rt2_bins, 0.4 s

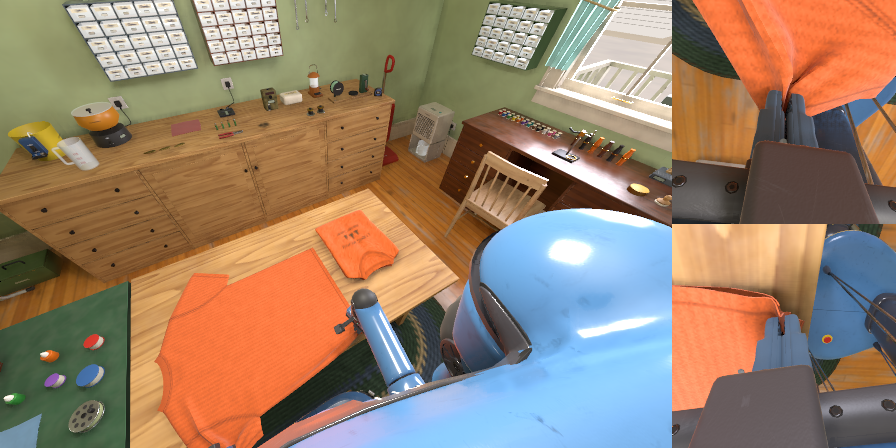R 310 -254 38, 0 1 -100, -97 -25 0, 4. L 181 236 50, 9 0 -100, 0 -100 0, 7. Base. Head -29 49. Camera 74 -37 946, 59 -32 -74, -48 -88 -1

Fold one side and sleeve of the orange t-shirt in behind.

0 132 128 136 127 128 122 254 141 128 147 128 128 128 234 128 128 128 128 128
